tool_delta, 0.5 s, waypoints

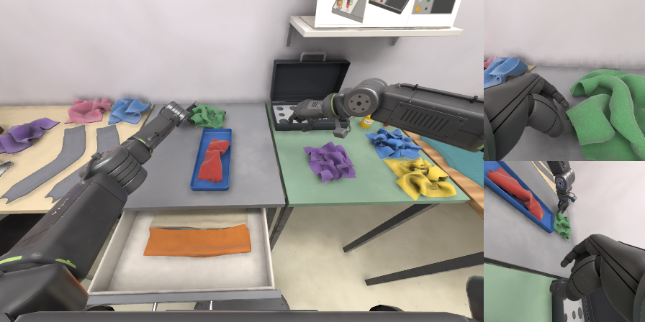R 183 346 449, 0 94 34, -87 -17 46, 17, tips 13 18 104, 13 60 105, 5 36 62, -9 34 55, -18 33 50. L -244 473 665, 26 86 44, 71 14 -69, 13, tips 13 -21 105, 13 -57 106, 6 -37 62, -8 -34 56, -18 -33 50. Base. Head 0 49. Camera 1268, 0 75 66, 100 0 0

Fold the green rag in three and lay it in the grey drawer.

R500500500500500500501t499499500i500500500m500500501r500500500l500500500 L505500502500500500498t499499500i500501500m500500499r500499499l500500500
